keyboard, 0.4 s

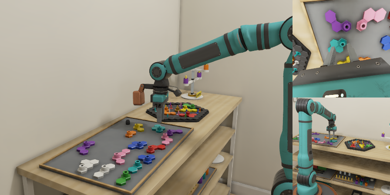R 67 438 1244, 0 100 0, -30 0 -96, 36. Camera 511, 0 26 97, 100 0 0

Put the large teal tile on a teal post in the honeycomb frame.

> a1 f2 s1
